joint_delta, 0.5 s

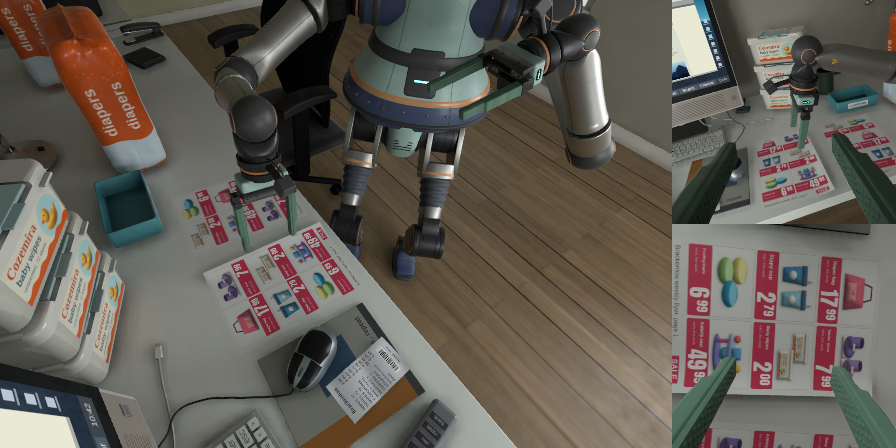R joints 59 36 -46 83 -122 97 -9, 554 -244 99, 20 7 -98, 64 -76 8, 80. L joints 40 30 -20 141 -119 75 11, 394 28 332, 53 -80 -29, -85 -53 -7, 80. Torso joints 275. Camera 944 -69 645, -63 -8 -77, -18 98 4

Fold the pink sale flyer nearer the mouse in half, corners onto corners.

R520428438328491515437500 L500500500500501499499500
